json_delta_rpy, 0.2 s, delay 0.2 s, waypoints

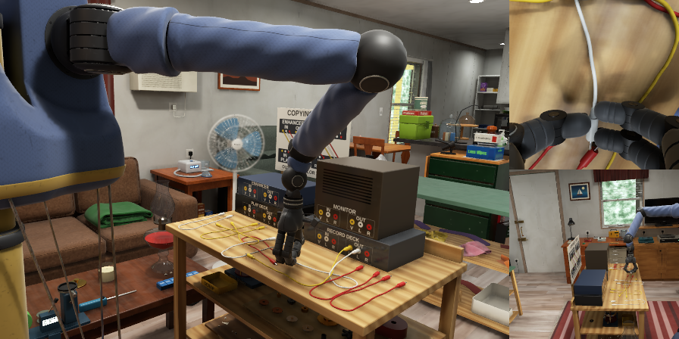R 574 -414 823, 1 1 -100, -99 -13 -1, 3, tips 0 -15 159, 15 9 160, -15 11 160. Base. Camera -414 -1041 1319, 77 61 -18, 62 -78 3

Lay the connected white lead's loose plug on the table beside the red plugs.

{"arm": {"position": {"x": -7.5, "y": -0.8, "z": -15.3}, "rotation": {"roll": 0.1, "pitch": 0.0, "yaw": 3.0}, "grip": 0.00, "thumb": {"thumb_x": 0.0, "thumb_y": 7.8, "thumb_z": -4.1}, "index": {"index_x": 0.0, "index_y": -7.0, "index_z": -4.1}, "middle": {"middle_x": 0.0, "middle_y": -7.1, "middle_z": -4.1}}}
